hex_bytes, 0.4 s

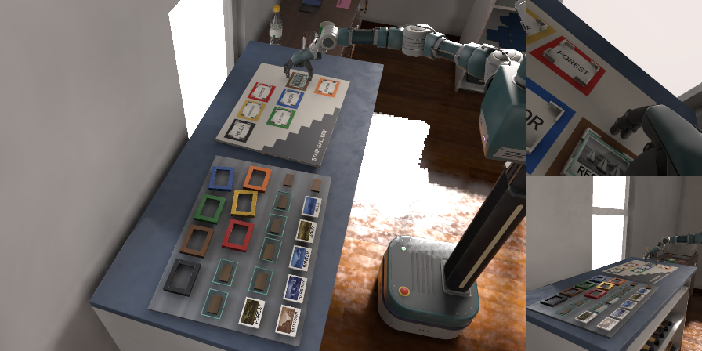R 165 1107 1530, 1 100 -1, -95 1 32, 79, tips 15 1 124, 24 93 125, 6 98 125, -10 41 64, -22 39 58. Base. Camera 1144, 1 75 66, 100 -1 0

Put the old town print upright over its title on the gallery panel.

ABF6CE6688017FE84C3418008008008008008008007D47F68007F280E800800800800800800
